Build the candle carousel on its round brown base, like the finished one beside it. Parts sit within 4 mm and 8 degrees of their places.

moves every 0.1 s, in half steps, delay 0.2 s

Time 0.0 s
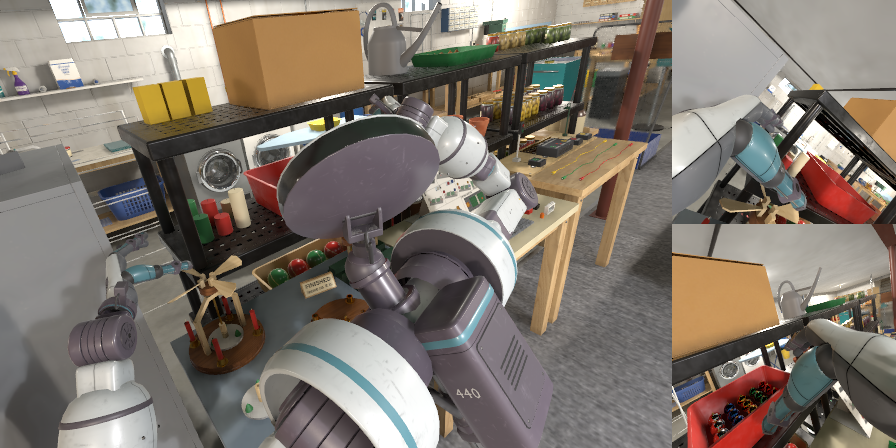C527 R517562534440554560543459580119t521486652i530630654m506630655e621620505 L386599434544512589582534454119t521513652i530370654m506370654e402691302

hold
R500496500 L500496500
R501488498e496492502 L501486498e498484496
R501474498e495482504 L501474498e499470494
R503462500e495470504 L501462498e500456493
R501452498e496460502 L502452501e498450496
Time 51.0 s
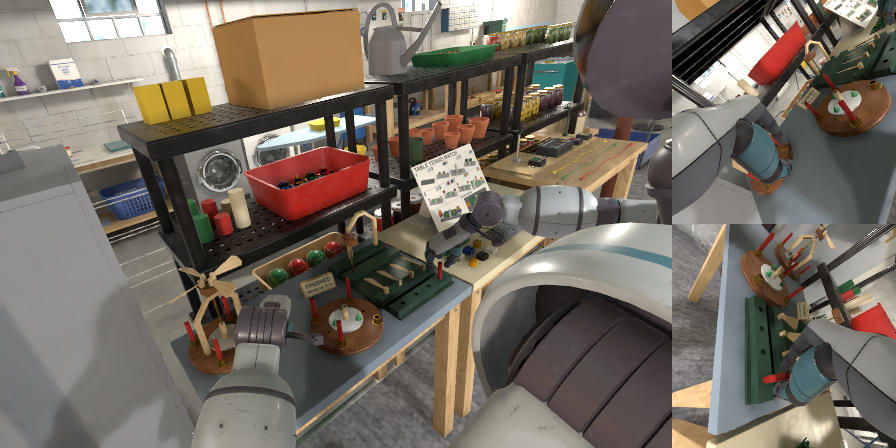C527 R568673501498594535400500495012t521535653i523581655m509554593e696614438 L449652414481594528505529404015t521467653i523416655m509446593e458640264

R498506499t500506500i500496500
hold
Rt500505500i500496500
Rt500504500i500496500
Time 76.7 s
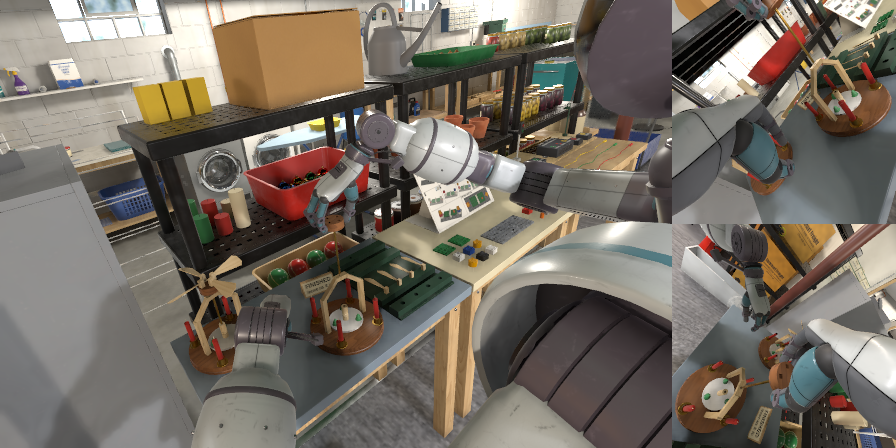C527 R488604460487596525412501452049t522522653i530592655m506592655e618595463 L449652414481594528505529404015t521467653i523416655m509446593e458640264

hold
R500502500
R500504500
R500506500
R500508500
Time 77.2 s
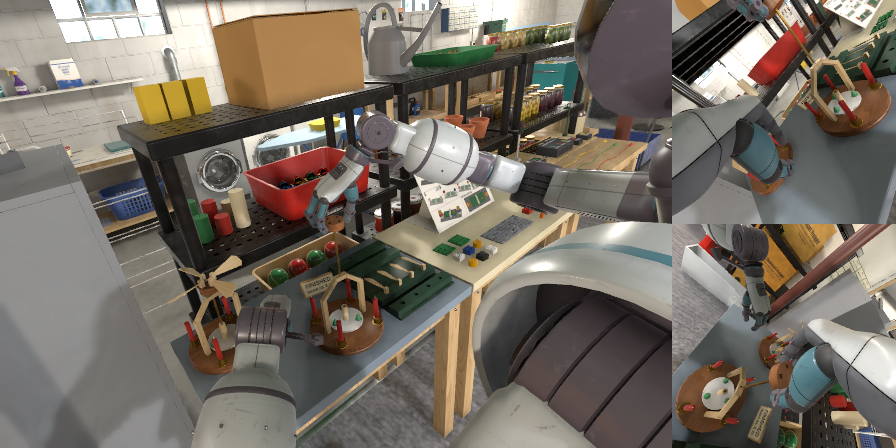C527 R488604460487596525412501452049t522522653i530592655m506592655e618596463 L449652414481594528505529404015t521467653i523416655m509446593e458640264

R501508498
R501506498
hold
hold
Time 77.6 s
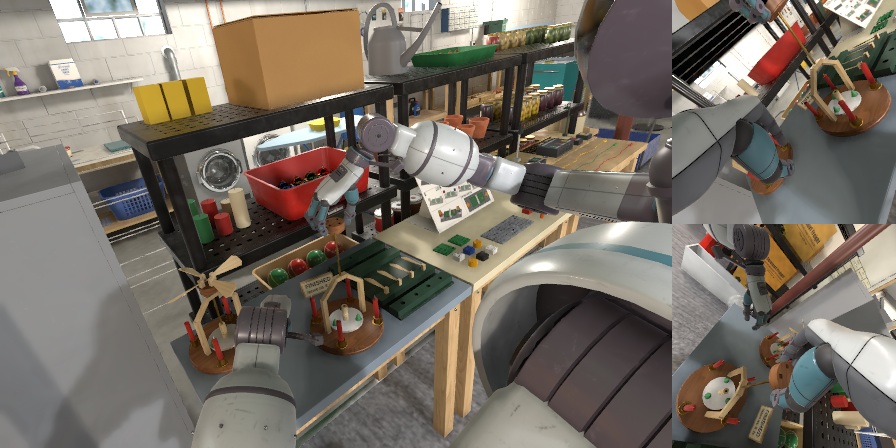C527 R488606460487596525412501452049t522522653i530592655m506592655e618597462 L449652414481594528505529404015t521467653i523416655m509446593e458640264

hold
R500512500
R500526500
R500544500
R500554500
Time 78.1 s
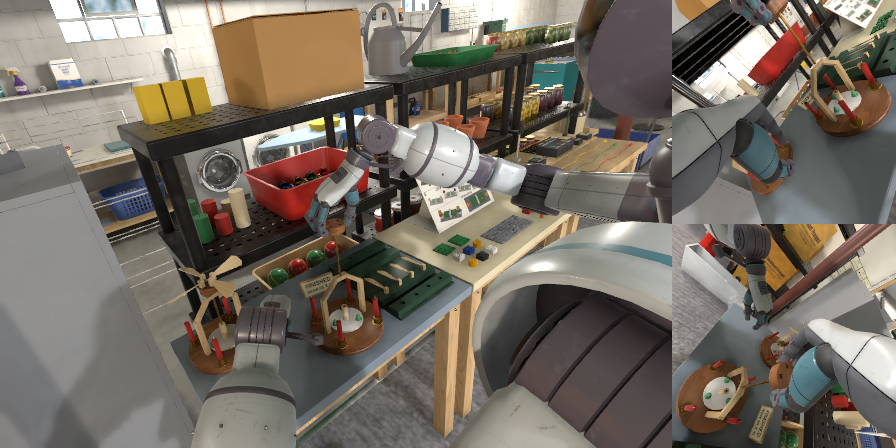C527 R488608459487596525412501452049t522522653i530592655m506592655e619598462 L449652413481594528505529404015t521467653i523416655m509446593e458640264

R500566500
R502568501
R500560500
R500552500
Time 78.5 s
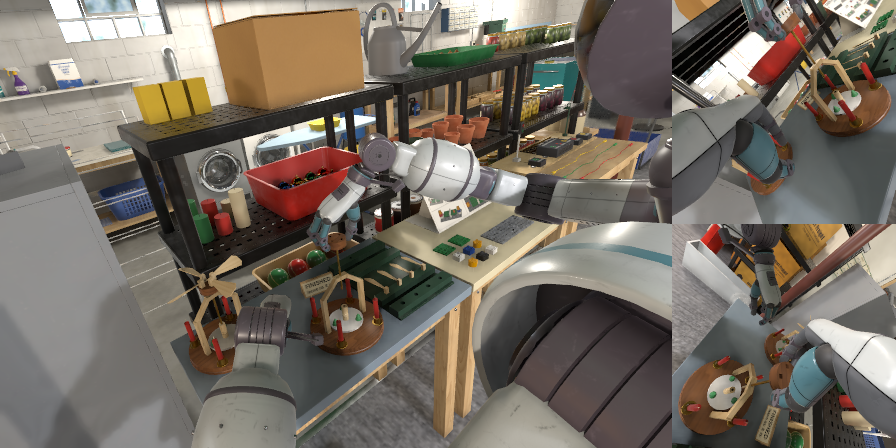C527 R488620459487596525412501452049t522522653i530592655m506592655e621605460 L449652414481594528505529404015t521467653i523416655m509446593e458640264

R500542500
R500532500e508510499
R500518500
Rt499510499m501496499
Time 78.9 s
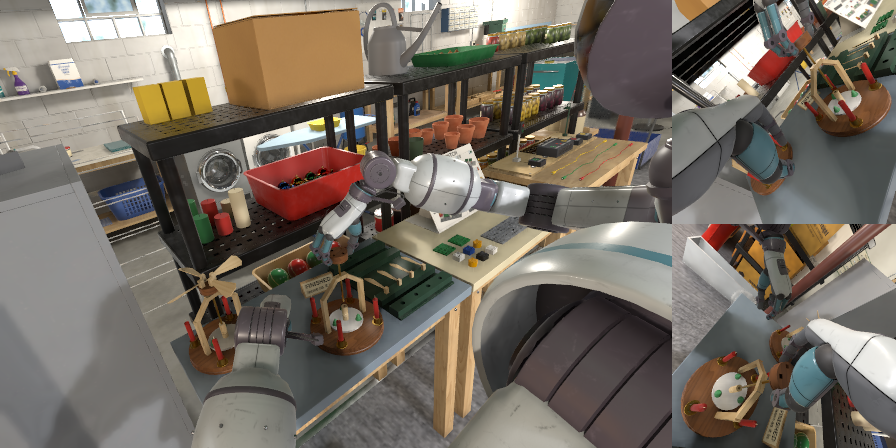C527 R488630460487596525412501452049t522522653i530592655m506592655e623609459 L449652414481594528505529404015t521467653i523416655m509446593e458640264

hold
hold
R500502500
R500506500
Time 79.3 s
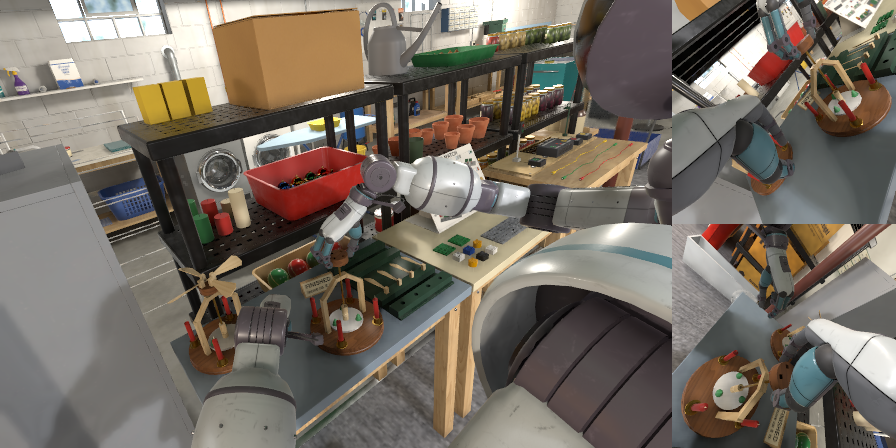C527 R488630460487596525412501452049t521522653i530592655m506592655e623609459 L449652413481594528505529404015t521467653i523416655m509446593e458640264

R500508500
R500508500
R500508500
R500510500
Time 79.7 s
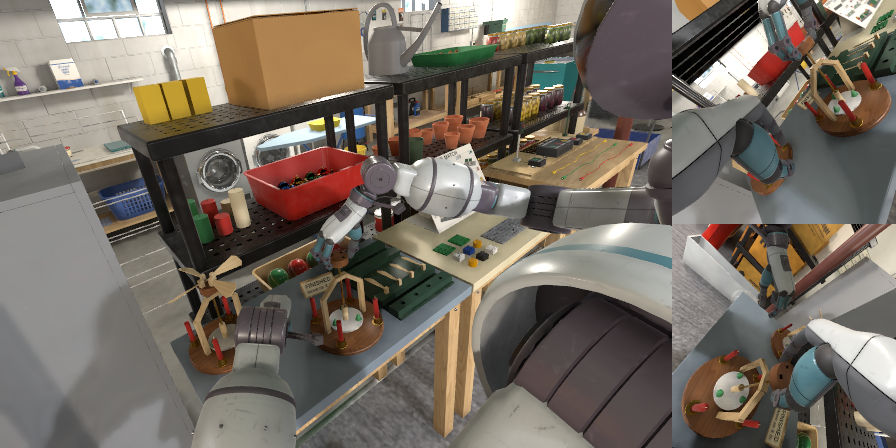C527 R488632460487596525412501452049t521522653i530592655m506592655e623610459 L449652414481594528505529404015t521467653i523416655m509446593e458640264

hold
hold
hold
R500510500t501510499i499494499
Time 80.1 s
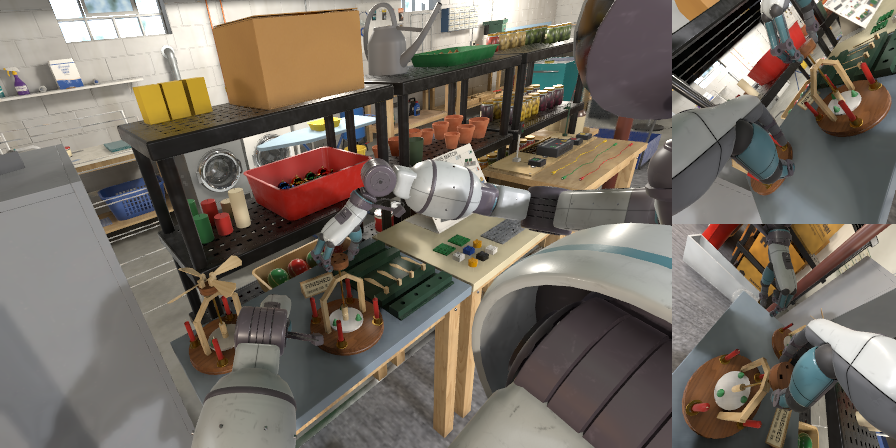C527 R488633460487596525412501452049t521522653i530592655m506592655e623610458 L449652414481594528505529404015t521467653i523416655m509446593e458640264

R501522498
R501528498
R500522500t501508499i500495499m500497499
R500514500t500503500i500498500m500499500
R500508500t500499500i500501500m500501500
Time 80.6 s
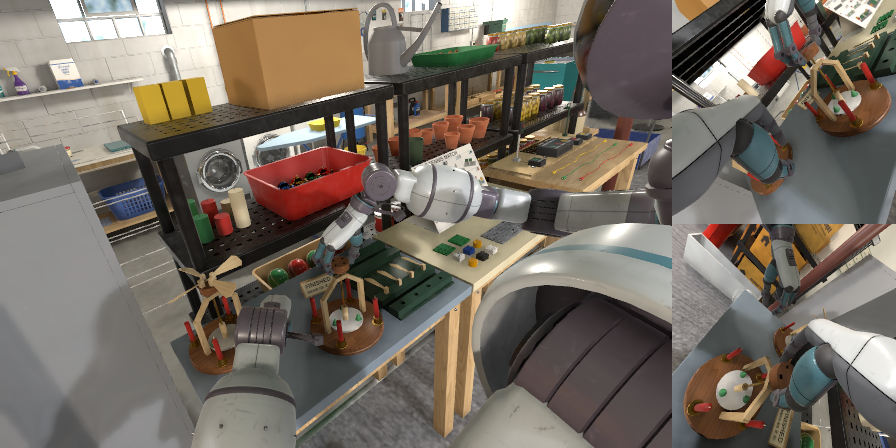C527 R488638460487596525412501452049t521522653i530592654m506592655e624612457 L449652414481594528505529404015t521467653i523416655m509446593e458640264

hold
R500502500t500499500i500501500m500501500
Rt500499500i500501500m500501500
Rt500497500i500503500m500503500
Rt500494500i500507500m500507500
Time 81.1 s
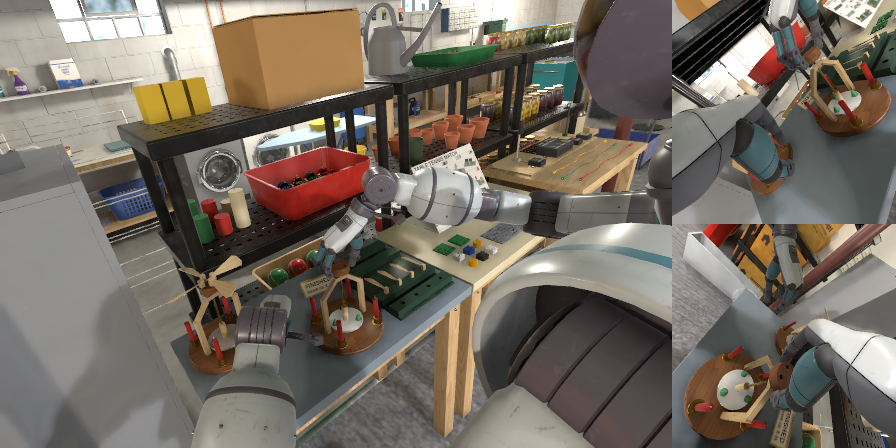C527 R488639460487596525412501452053t521520653i530593655m506594655e624613457 L449652413481594528505529404015t521467653i523416655m509446593e458640264

Ri500507500m500507500
R500494500
R500480500
R500462500t501500500
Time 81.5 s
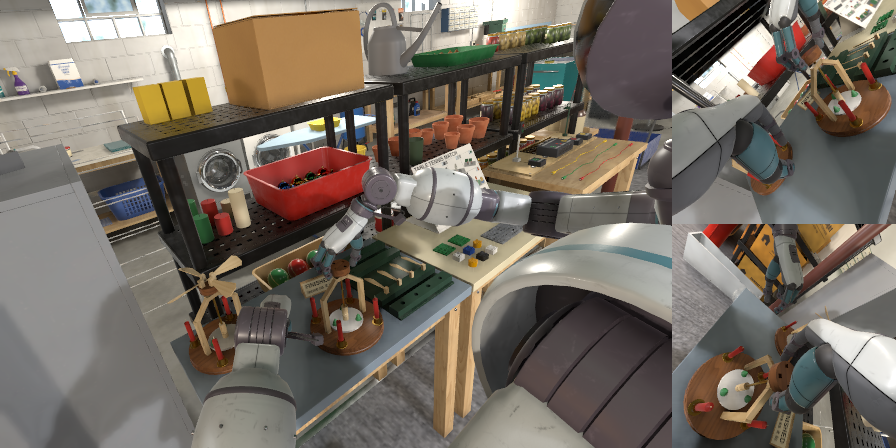C527 R488639460487596525412501452065t521515654i530600655m506600655e624613457 L449652413481594528505529404015t521467653i523416655m509446593e458640264

R500452500
R500452500
R500470500
hold
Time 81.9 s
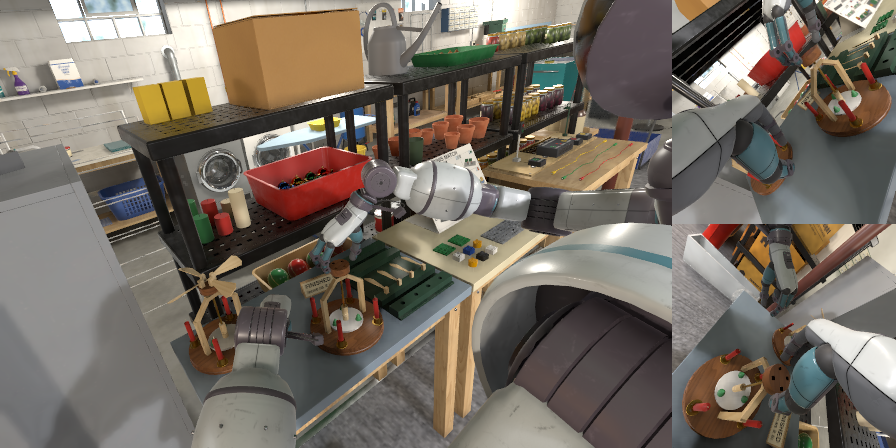C527 R488630460487596525413501452066t521515653i530601655m506601655e623609459 L449652413481594528505529404015t521467653i523416655m509446593e458640264

hold
hold
Ri500501500
Rt500496500i499506501m500492497
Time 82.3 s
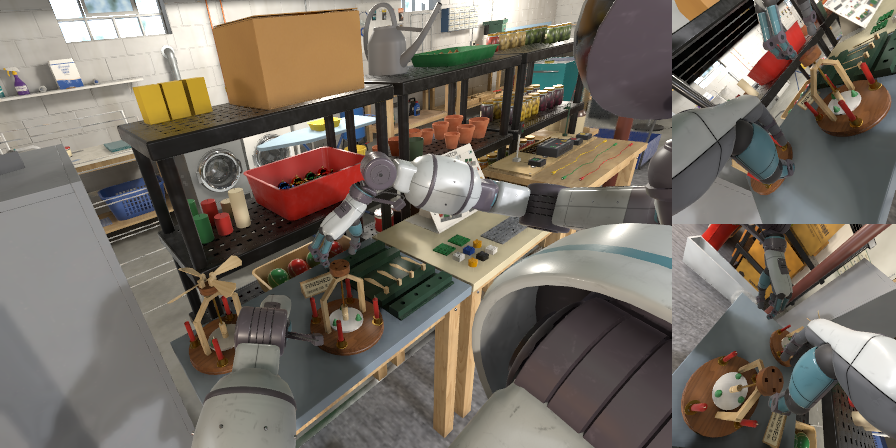C527 R488629460487596525413501452066t521515653i530601655m506601655e623609459 L449652414481594528505529404015t521467653i523416655m509446593e458640264

Rt500486501i496515501m500469481
Rt500479500i493523499m502456458
Rt501480499i493522497m502465448
Rt500484497i495513497m502483459
Rt500491498i498506498m501498481
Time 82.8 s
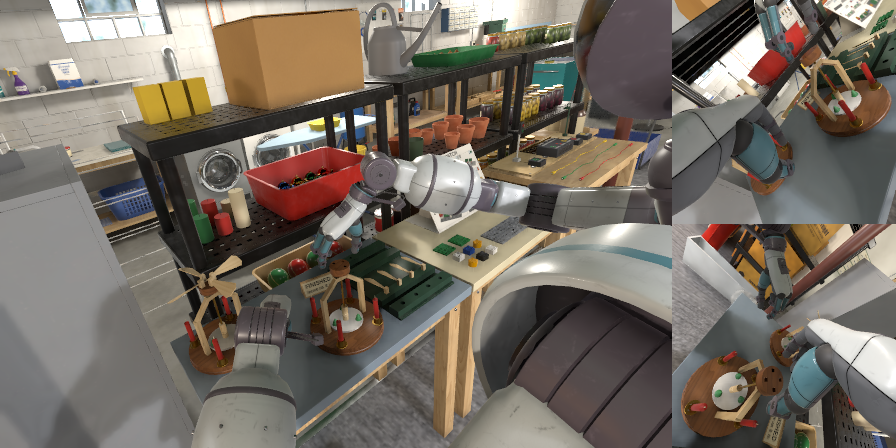C527 R488629460487596525412501452073t521498654i525620655m507563625e623609459 L449652413481594528505529404015t521467653i523416655m509446593e458640264

Rm500499492
Ri500501500
hold
hold
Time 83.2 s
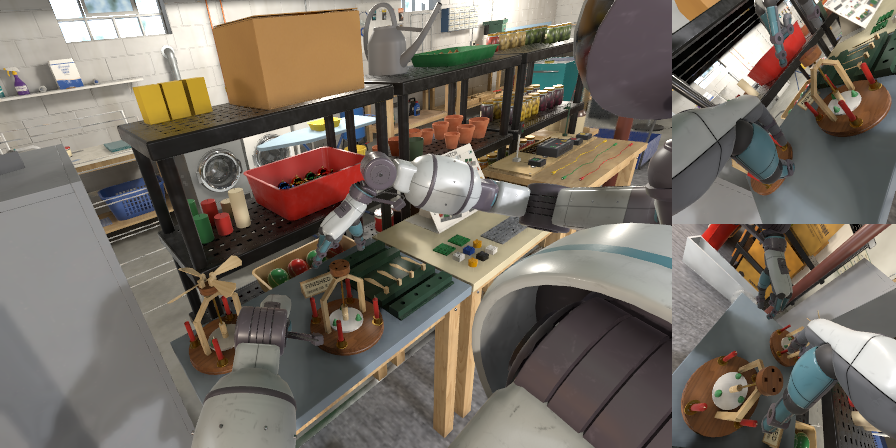C527 R488629460487596525412501452086t521486652i522630652m508555595e623609459 L449652413481594528505529404015t522467653i523416655m509446593e458640264

hold
R513492512498498499500t500507502i500498501
R530484526498496499500t500510502i500495502
R554478548498496499500t500513501i500492502
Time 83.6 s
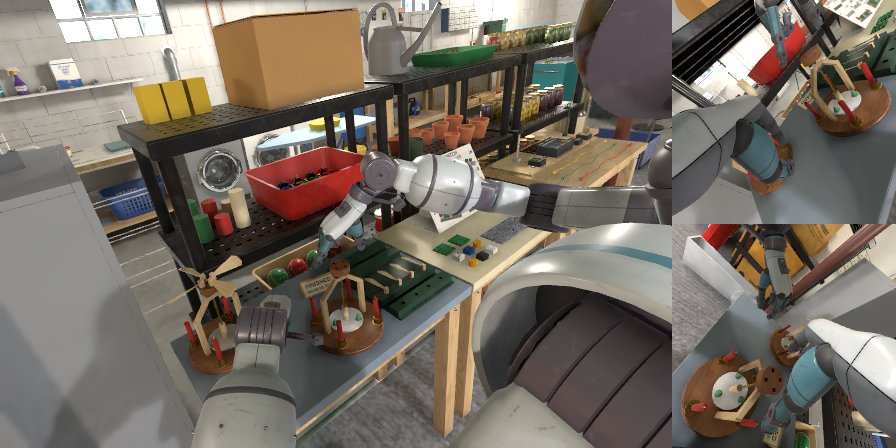C527 R488629460487596525413501451085t521486652i522630653m508554593e623608459 L449652413481594528505529404015t521467653i523416655m509446593e458640264

R570482560498494499500t500512500i500490501
R580496570498494499500t500509499i500490500e569486507
R582516568497494498500t500509500i500492499
R576542566497494498500t500510500i500493499
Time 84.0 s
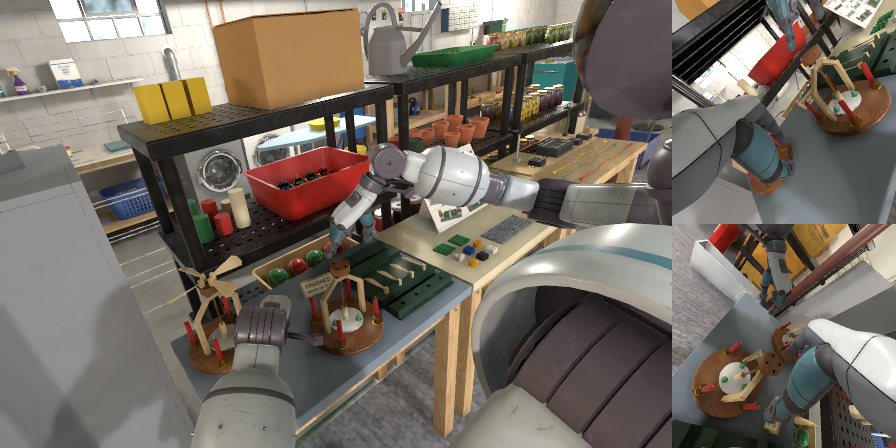C527 R499625470486596524414501448064t522501653i522618656m508554593e634606461 L449652413481594528505529404015t521467653i523416655m509446593e458640264

R565564556497494498500t500511500i500492500
R553586546497494498500t500511500i500490500
R540596536498496499500t500509500i500489500
R530604526498496499500t500502500i500489500
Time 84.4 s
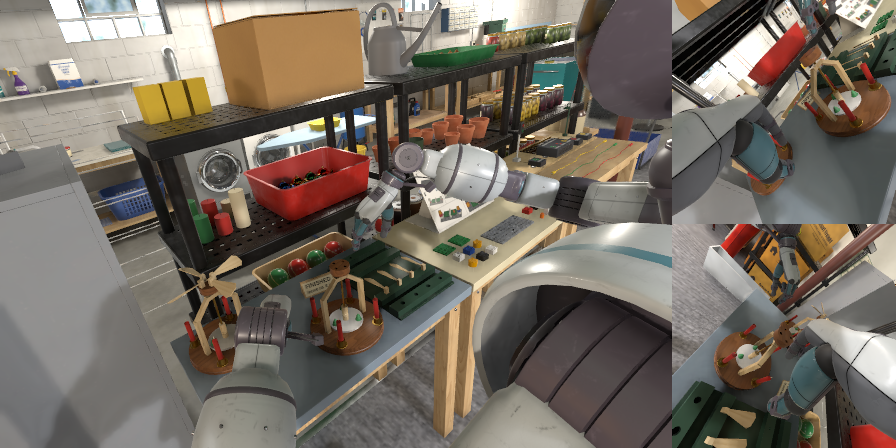C527 R514635482486597521417500444048t522513653i522608655m508554593e645609459 L449652413481594528505529404015t521467653i523416655m509446593e458640264

R523608519498494499500t500502500i500496500e514532483
R515610513498494499500t500502500i500496500
R509610509498494499500t500501500m500500499
R503604502t500505499i500493499m501500497
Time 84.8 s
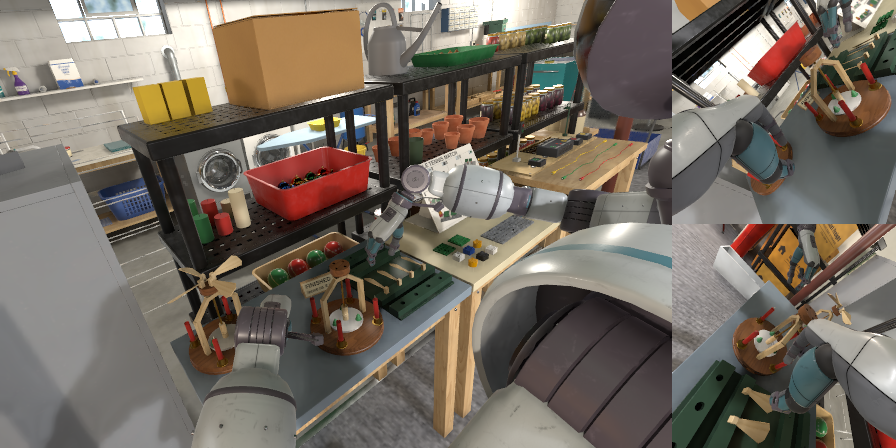C527 R520656487486597519419500441037t522518653i522597655m508554593e649617455 L449652413481594528505529404015t521467653i523416655m509446593e458640264

R502592501501498498500t500501500i500499500m501500500
R502568501t500503500i500497500
R500544500t500499500i500502500m500500502
R500520500500500500500t500499500
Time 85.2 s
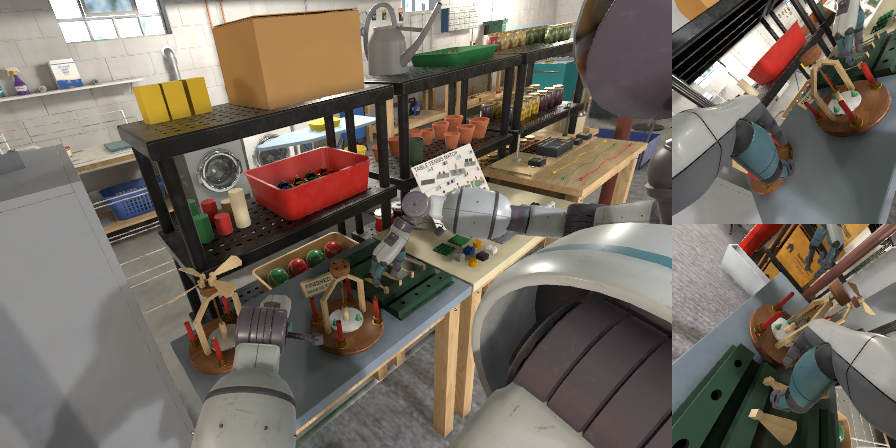C527 R521678488487598518421500439032t522522653i522594655m509554592e647624451 L449652414481594528505529404015t521467653i523416655m509446593e458640264

hold
R500500500
hold
Rt500502500i500499500
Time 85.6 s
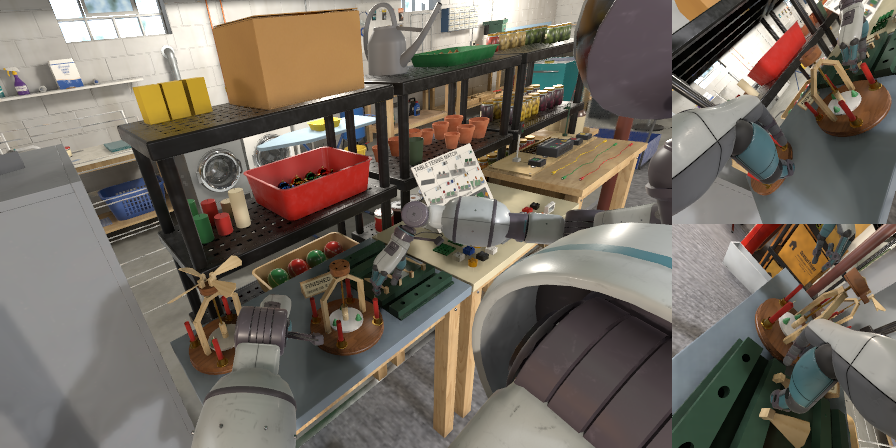C527 R521680488487598518421500439033t522521653i522595654m509554593e647625450 L449652413481594528505529404015t521467653i523416655m509446593e458640264

R502502501t500505500i500496500
R503506502500498500500
Rt500504500i500496500
Rt499504500i500496500
hold
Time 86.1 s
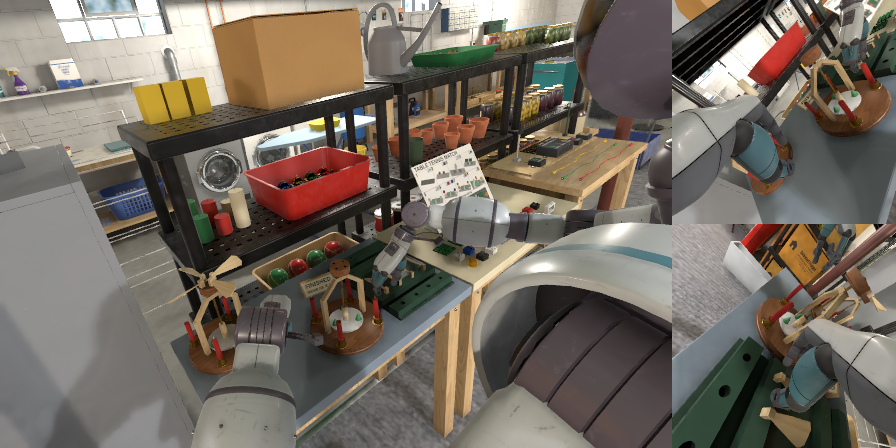C527 R522681488486598518421500439027t522525653i522591654m509554593e647625450 L449652413481594528505529404015t521467653i523416655m509446593e458640264

Rt500503500i501497500
Rt500504500i500497500
Ri500497500
Rt500504500i500497500
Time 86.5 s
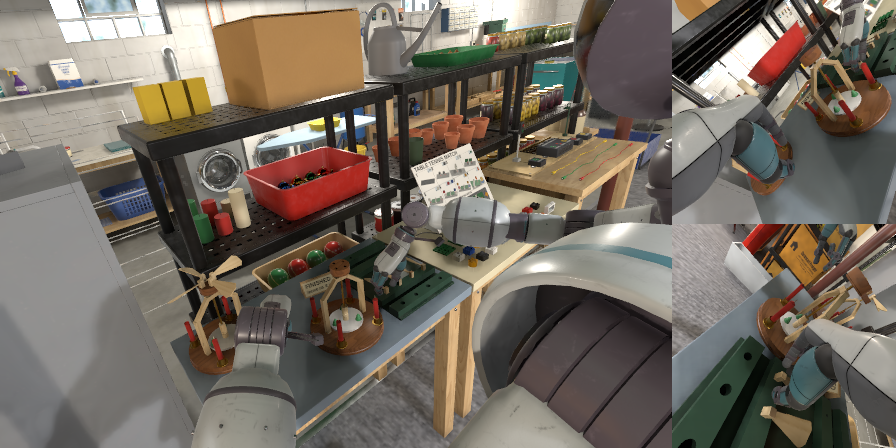C527 R522681488486598517421500439022t521528653i523588654m509554593e647625450 L449652413481594528505529404015t521467653i523416655m509446593e458640264

Rt500504500i500497500
Rt500504500i500497500
Rt500504500i500497500
Rt500504500i500497500
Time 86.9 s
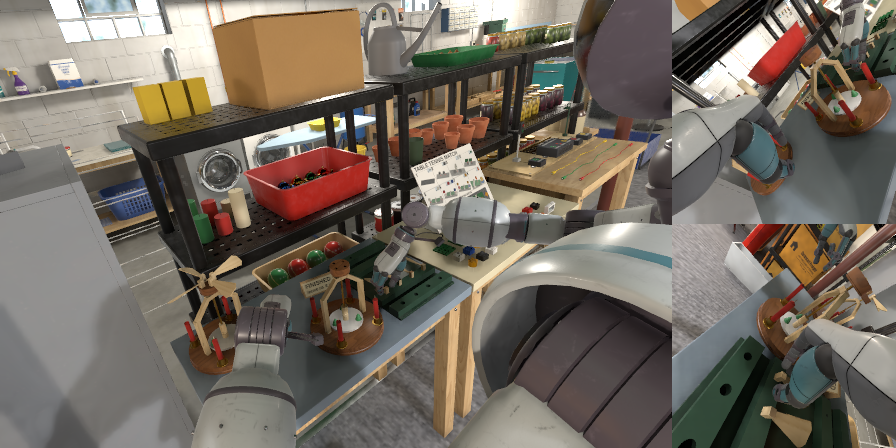C527 R522681488486598517421500439016t521533653i523584654m509554593e647625450 L449652414481594528505529404015t521467653i523416655m509446593e458640264

Rt500504500i500497500
Rt500504500i500497500
Rt500504500i500497500
Rt500504500i501497500
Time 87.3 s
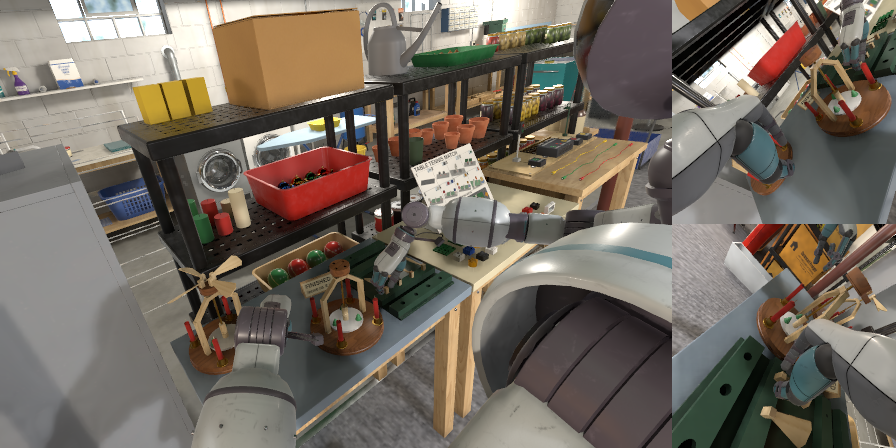C527 R522681488486598517421500439009t522538653i523581654m509554593e647625450 L449652414481594528505529404015t521467653i523416655m509446593e458640264

Rt500504500i501497500
Rt500504500i501497500
Rt500504500i500497500
Rt500504500i500497500
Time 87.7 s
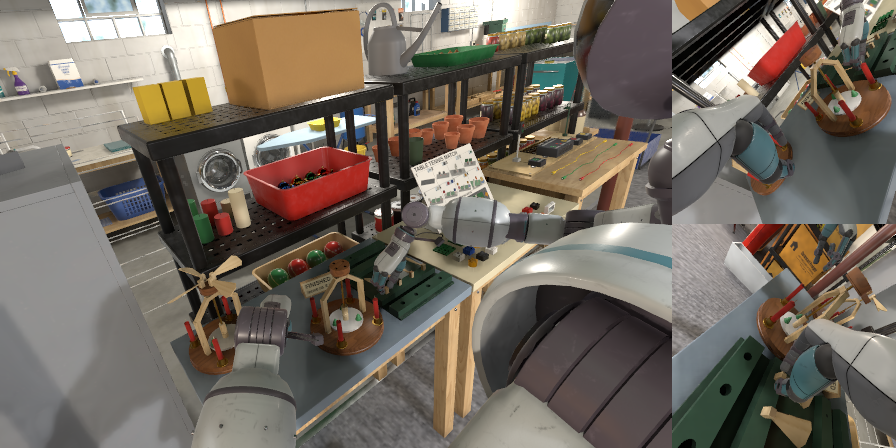C527 R522681488486598517421500439003t522542653i524577654m509554593e647625450 L449652413481594528505529404015t521467653i523416655m509446593e458640264

Rt500504500i500497500
Rt500499500i500499501
Rt500504498i500497499m500500499
Rt501508497i501493497m500500496
R500498500t501512496i502490496
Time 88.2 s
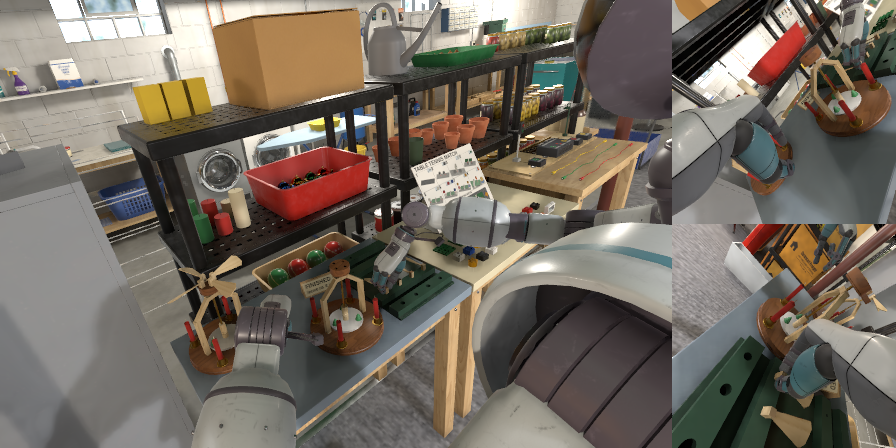C527 R522681488486598517421500439000t522545653i524575655m509554593e647625450 L449652413481594528505529404015t521467653i523416655m509446593e458640264

R500488500m500500496
R500474500m500500496
R498458499500502500500m500500496e506480512
R495448497500506500500m500500496e508476513
